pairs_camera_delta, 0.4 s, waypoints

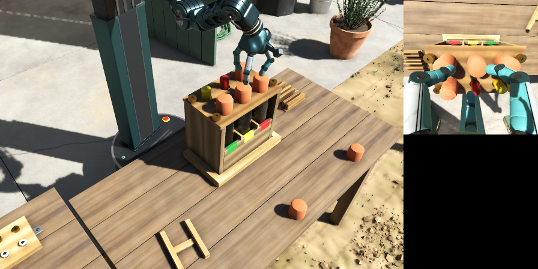R 154 -198 1122, -4 71 70, -98 12 -18, 67, tips 0 -42 152, 36 21 152, -36 21 152. Base. Camera 1037, 0 -70 -72

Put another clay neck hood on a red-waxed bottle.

position x=+20 y=-10 z=+6 rotation rx=+3.3 ry=-1.1 rz=+1.7 grip=+1 thumb thumb_x=+0 thumb_y=+0 thumb_z=+0 index index_x=+0 index_y=+0 index_z=+0 middle middle_x=+0 middle_y=+0 middle_z=+0 | base forward=+0 left=+0 turn_left=+0.0
